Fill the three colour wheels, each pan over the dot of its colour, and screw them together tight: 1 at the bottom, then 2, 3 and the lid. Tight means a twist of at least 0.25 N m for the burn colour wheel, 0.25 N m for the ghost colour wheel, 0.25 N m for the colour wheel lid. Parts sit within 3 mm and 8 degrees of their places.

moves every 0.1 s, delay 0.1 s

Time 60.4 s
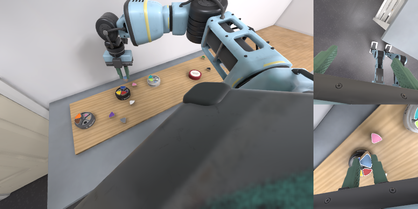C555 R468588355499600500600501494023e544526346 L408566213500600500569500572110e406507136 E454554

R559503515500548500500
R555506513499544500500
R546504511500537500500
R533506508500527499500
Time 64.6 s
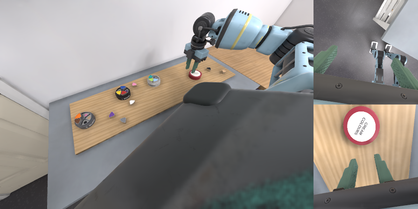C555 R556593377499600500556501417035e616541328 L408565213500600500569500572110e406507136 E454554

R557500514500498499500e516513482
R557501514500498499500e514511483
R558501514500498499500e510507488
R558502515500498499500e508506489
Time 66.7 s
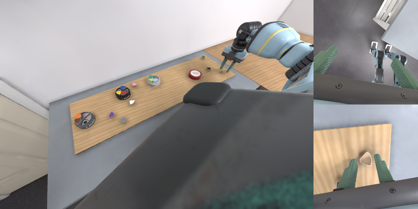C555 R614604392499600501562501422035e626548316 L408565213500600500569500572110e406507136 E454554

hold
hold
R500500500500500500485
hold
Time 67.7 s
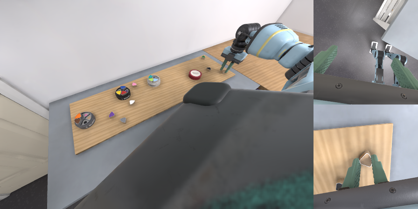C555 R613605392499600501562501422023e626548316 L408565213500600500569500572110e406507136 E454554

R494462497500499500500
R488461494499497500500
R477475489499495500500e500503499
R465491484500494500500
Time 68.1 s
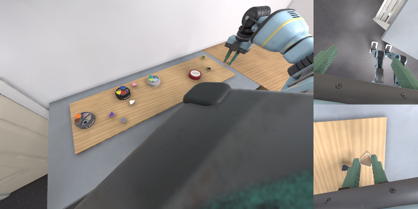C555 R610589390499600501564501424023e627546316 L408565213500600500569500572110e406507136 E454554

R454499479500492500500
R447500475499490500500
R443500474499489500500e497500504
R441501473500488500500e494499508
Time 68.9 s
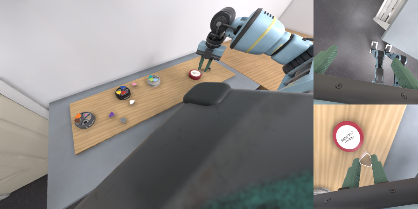C555 R564588369500600501584501446023e624545319 L409565213500600500569500572110e406507136 E454554

R441501473499489501500
R441501473499489501500
R442500473500489501500
R442500472500489501500e461482527
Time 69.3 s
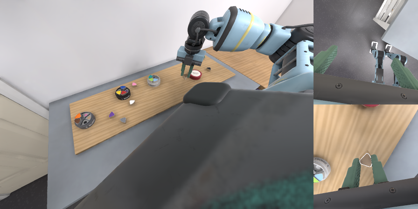C555 R539588357500600500592500460023e614539329 L408565213500600500569500572110e406507136 E454554

R442500473500489500500e455479526
R442501473499489500500e450479525
R442500473499489501500
R442499473500489501500
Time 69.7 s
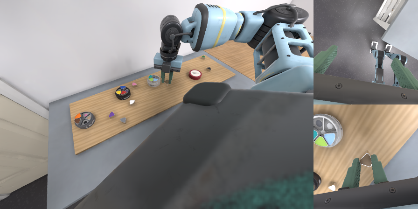C555 R514588345500600500597500476023e594531341 L409565213500600500569500572110e406507136 E454554

R442500473500489500500
R442501473500489500500
R442500473500489501500e437489503
R443500473500489501500e438490498
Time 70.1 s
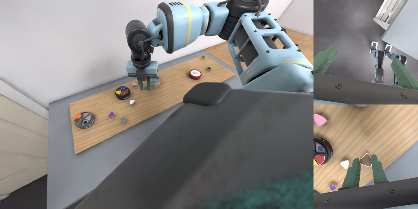C555 R486588331501600500600499495023e561524347 L409565213500600500569500572110e406507136 E454554

R443499474500489501500e439496494
R442500473500489501500e439498489
R442501473500489500500e439500484
R443500473500489500500e443501480
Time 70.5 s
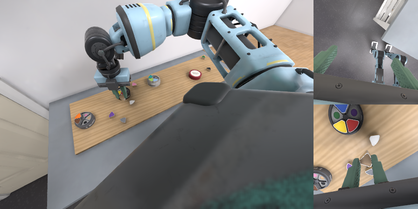C555 R461588319501600500599499512023e533523343 L408565213500600500569500572110e406507136 E454554

R443501474500489501500e445504476
R444503475500489501500e448505472
R451505478500490501500
R460506482500492501500
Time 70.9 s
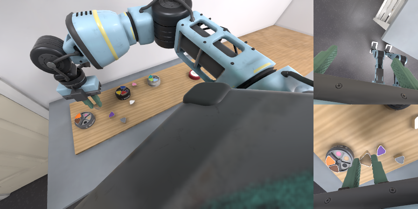C555 R440589309501600500597499526023e515524334 L408565213500600500569500572110e406507136 E454554

R473505488500495501500
R484503494501497500500
R493502498
R498501500
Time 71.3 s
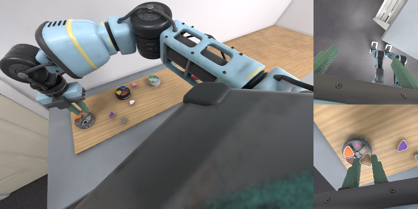C555 R429591304501600500595499533023e503527325 L408565213500600500569500572110e406507136 E454554

R500500501500500501500
hold
hold
R500505500
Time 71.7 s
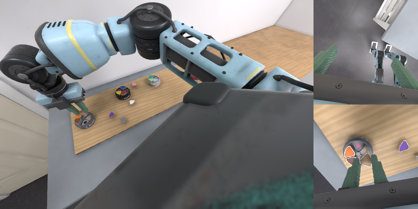C555 R429591304500600500595500533023e503528325 L408565213500600500569500572110e406507136 E454554

R500511500499500501500
R500514500
R500512500
R500510500
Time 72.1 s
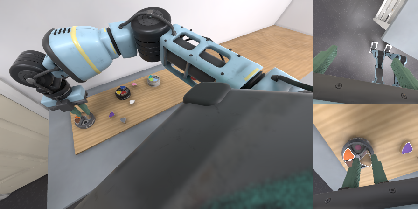C555 R429595304499600499595501533023e503530325 L408565213500600500569500572110e406507136 E454554

R500508500
R500506500
R500504500
R500502500
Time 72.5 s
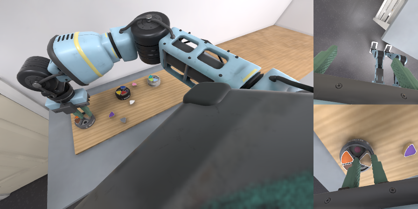C555 R429599304499600499595501533023e503532325 L408565213500600500569500572110e406507136 E454554

hold
hold
R500500500500500500505
hold
hold
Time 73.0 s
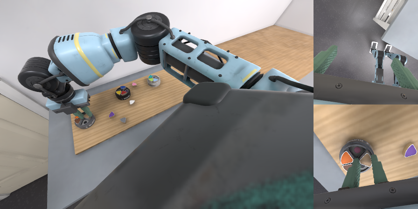C555 R429599304499600499595501533023e503532325 L408565213500600500569500572110e406507136 E454554

hold
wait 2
R500495500
R502490500500499500507
R512487499500494500500
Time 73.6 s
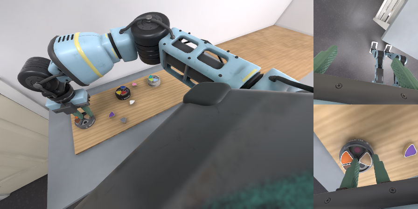C555 R429598304499600499595501533028e503532325 L408565213500600500569500572110e406507136 E454554

R524487499500488499500
R541494499500480499500
R555501498500472500500
R562506498500469500500e546495528
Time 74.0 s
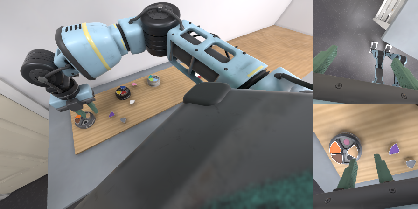C555 R439594304500600500587500549035e511528332 L408565213500600500569500572110e406507136 E454554

R560509498500470499500
R548509498500476499500
R533507498500483499500
R517503499500491499500
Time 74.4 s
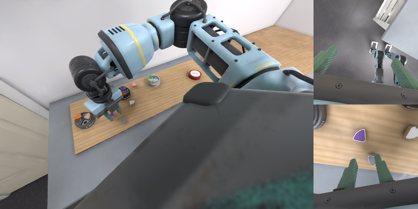C555 R463597303499600500559500581035e529528342 L408566213500600500569500572110e406507136 E454554

hold
hold
hold
R500507500
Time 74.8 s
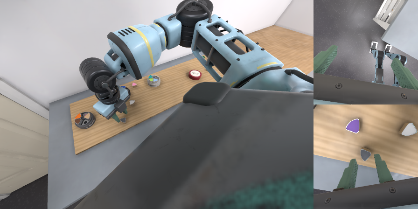C555 R468598303500600501552500585035e532528343 L408566213500600500569500572110e406507136 E454554

R500514500499500500500
R500516500
R500514500
R500510500
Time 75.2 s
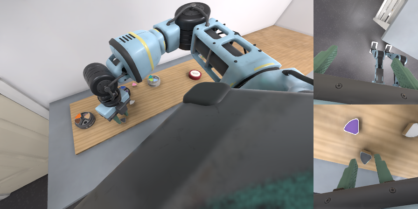C555 R468602303500600500552500585035e531531343 L408566213500600500569500572110e406507136 E454554

R500506500
R500503500
hold
hold
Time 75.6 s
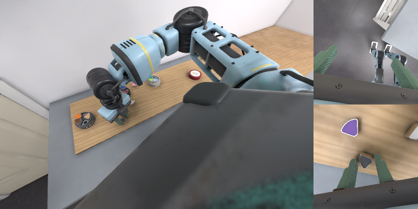C555 R468606303500600500552500585035e531533343 L408566213500600500569500572110e406507136 E454554

R500500500500500500485
hold
hold
hold
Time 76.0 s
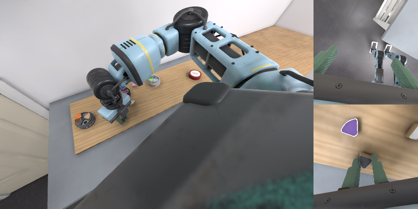C555 R468606303500600500552500585023e531533343 L408566213500600500569500572110e406507136 E454554

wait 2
R500485500
R500470501e503482499
R501460504500504500500e508476499
R504461508500510500500
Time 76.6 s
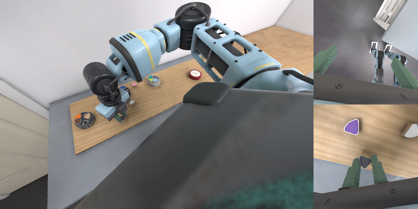C555 R468597303500600500553500585023e533526343 L408566213500600500569500572110e406507136 E454554

R508475517500519500500
R512491525500527499500
R516498534500536499500
R518500539500542500500e531499506
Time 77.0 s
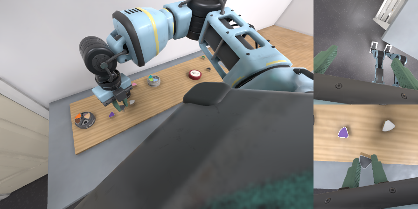C555 R471588310500600500573500568023e539523345 L408566213500600500569500572110e406507136 E454554

R520500541500545500500e533499505
R520500541500546500500e532501504
R520500542501546500500e531503503
R519500541501545500500e526501501
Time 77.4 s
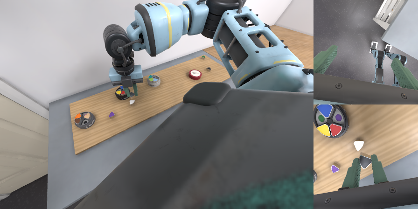C555 R480588330499600499600501499023e557524347 L408565213500600500569500572110e406507136 E454554

R520501541501545499500e523500500
R520500541500546499500
R519500541501546500500
R520501541501545500500
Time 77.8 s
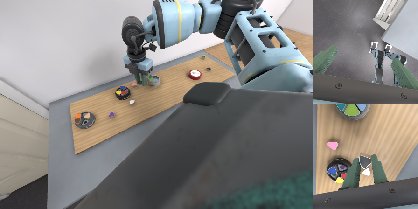C555 R488588345500600499582500443023e565524347 L408566213500600500569500572110e406507136 E454554

R520502541501545500500
R519503540500544500500e511502499
R517505535500539500500e507499499
R513505528501532500500e506500499
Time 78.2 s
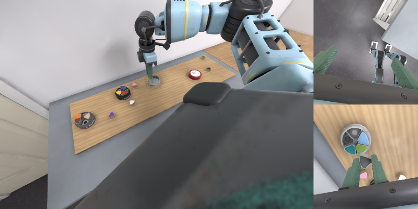C555 R496589363500600500527500404023e571526347 L408566213500600500569500572110e406507136 E454554

R510505519501522499500e503503500
R506504512501513499500
R502502506500506500500
hold
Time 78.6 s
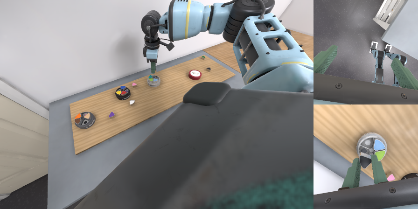C555 R501591372500600500491500400023e573527347 L408566213500600500569500572110e406507136 E454554

hold
hold
hold
R501505500
R501511499501500501500
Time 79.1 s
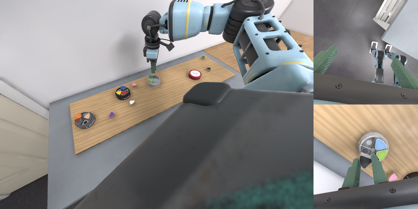C555 R501591373500600500490500401023e573527347 L408566213500600500569500572110e406507136 E454554

R501514499
R500513500
R500511500
R500508500
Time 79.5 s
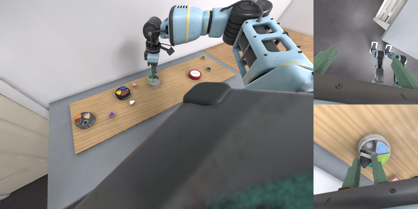C555 R501596373499600501490501401023e573529347 L408566213500600500569500572110e406507136 E454554

R500506500
R500504500
R500502500
hold
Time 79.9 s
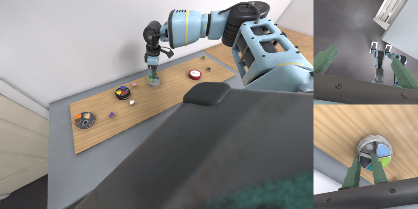C555 R501599373499600501490501401023e573530347 L408566213500600500569500572110e406507136 E454554

hold
R500500500500500500510
R500500500500500500505
hold
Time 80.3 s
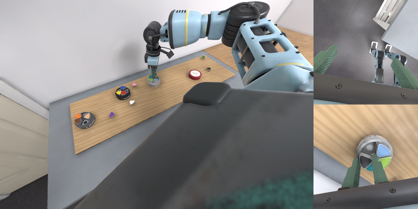C555 R501599373499600501490501401031e573530347 L408566213500600500569500572110e406507136 E454554

hold
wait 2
R500495500
R501490500500500500507
R505487501500501500500
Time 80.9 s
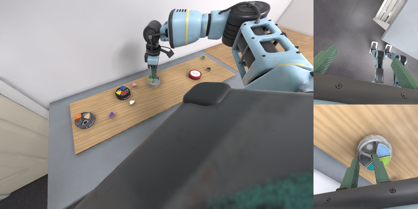C555 R501598373499600501490501401031e573530347 L408566213500600500569500572110e406507136 E454554

R513488503500503500500
R525492507500505500500
R537496511500508499500
R549499514499510499500
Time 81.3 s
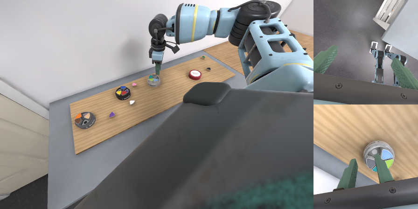C555 R509594375499600501484501401035e579530346 L408566213500600500569500572110e406507136 E454554

R557500516499511500500
R561500517500512500500
R562500517500513499500
R561500517500513499500
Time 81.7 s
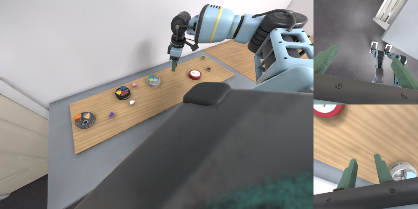C555 R534593382499600500467500406035e596534340 L408566213500600500569500572110e406507136 E454554

R561500517500513500500
R561501516500513500500
R561501516500512499500
R561502517500512499500
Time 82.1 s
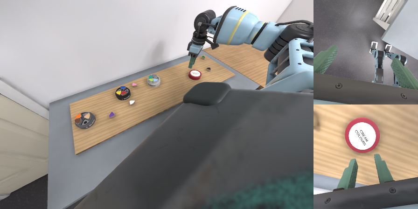C555 R560594390499600500449500414035e610539332 L408566213500600500569500572110e406507136 E454554

R559505517500512499500
R552507514500511499500e509507491
R543509512500509500500e505506494
R529508508500506500500e502504497
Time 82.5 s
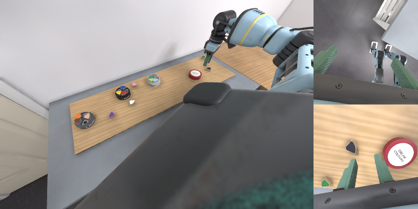C555 R585595396500600500435500424035e617541327 L409565213500600500569500572110e406507136 E454554

R517505505500504499500
R508503502
hold
R500500500
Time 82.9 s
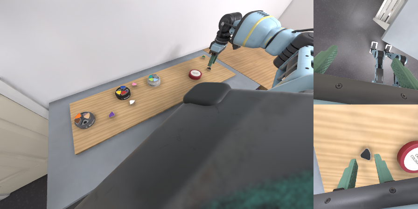C555 R592597398500600499432500427035e618542326 L409565213500600500569500572110e406507136 E454554

hold
R500501500
R500507500501500501500
R500513500
R500514501501500501500
R499513501
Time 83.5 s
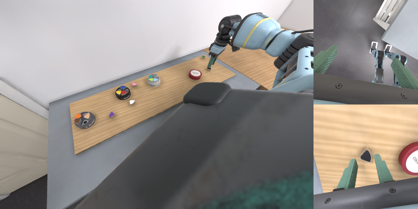C555 R592600398500600500432500427035e618542326 L409565213500600500569500572110e406507136 E454554

R500510500
R500506500
hold
hold
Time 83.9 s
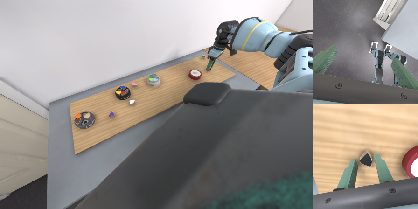C555 R591605398499600501432500427035e618542326 L409565213500600500569500572110e406507136 E454554

R500500500500500500485
hold
hold
hold
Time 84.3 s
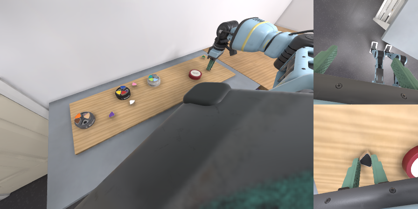C555 R591605398499600501432500427023e618542326 L409565213500600500569500572110e406507136 E454554

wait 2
R500486500
R499471500
R494462497500498500500
R488461493500497500500
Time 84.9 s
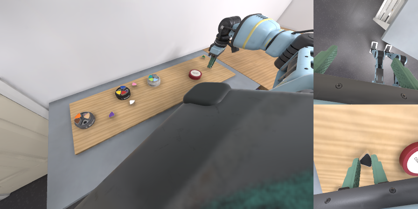C555 R591599398499600501432500427023e618542325 L409565213500600500569500572110e406507136 E454554

R477474486500495500500
R467490480500492500500
R457499474499489500500e499503500 Le500499500
R449501470499487500500e496502503
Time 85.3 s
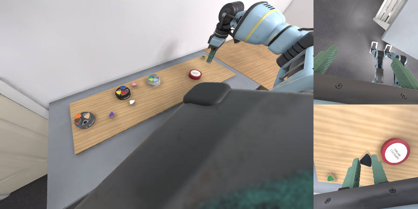C555 R582587393499600502438501422023e619541324 L409565213500600500569500572110e406507136 E454554

R445500468500487500500
R445501467499487500500
R444500467499487500500
R444500467499486500500
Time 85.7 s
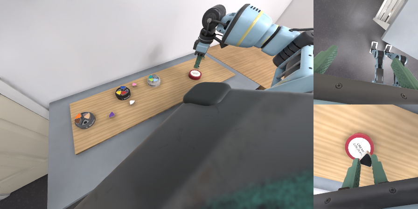C555 R559588379500600501454501411023e616541327 L408566213500600500569500572110e406507136 E454554

R445500467499486501500
R445501467500487501500
R444501466500487500500e467484520
R445500467499487500500e461482521
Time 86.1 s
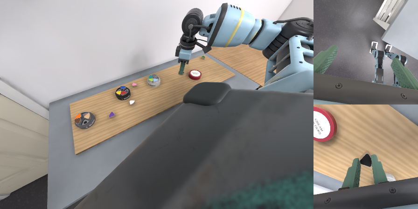C555 R535588364500600501473501404023e607536335 L408566213500600500569500572110e406507136 E454554

R445499467499486501500e459481519
R445500467500486501500
R445499467500487501500
R444500467499487500500
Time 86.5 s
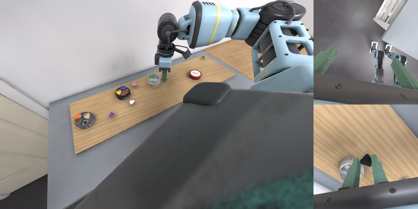C555 R512588350500600501493501400023e588528343 L408565213500600500569500572110e406507136 E454554

R445501468499487500500e442488509
R445500467500487501500e442487504
R446500467500487501500e442491500
R445500467500486501500e438494495
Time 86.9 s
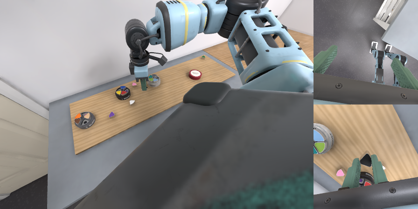C555 R488588335500600500513500401023e563523347 L408565213500600500569500572110e406507136 E454554

R445500468500487500500e440497491
R445500468500487500500e440498486
R446500467500487501500e442501482
R445500467500486501500e443502477
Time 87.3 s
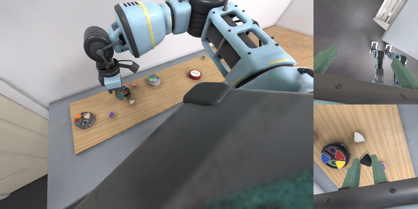C555 R464588321501600500533500406023e536521343 L408565213500600500569500572110e406507136 E454554

R446502468500487501500
R447503468500487501500
R453504472500488501500
R462506478500491500500
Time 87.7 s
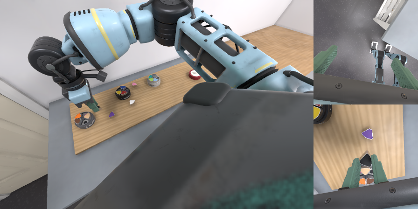C555 R438589304500600500553500415023e507524328 L409565213500600500569500572110e406507136 E454554

R474505486501494500500
R484504492501496501500
R493501497
hold
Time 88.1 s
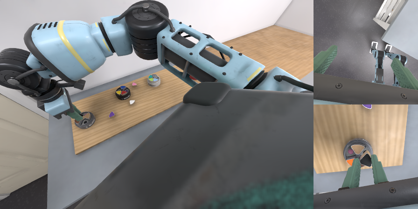C555 R427591298500600500560500420023e500527322 L409565213500600500569500572110e406507136 E454554

hold
hold
R500506501499500500500
R500512501
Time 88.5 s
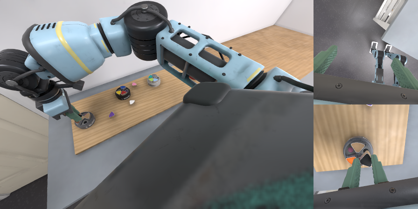C555 R427591298500600500560500420023e500527322 L408565213500600500569500572110e406507136 E454554

R500514501
R500513500
R500510500
R500508500
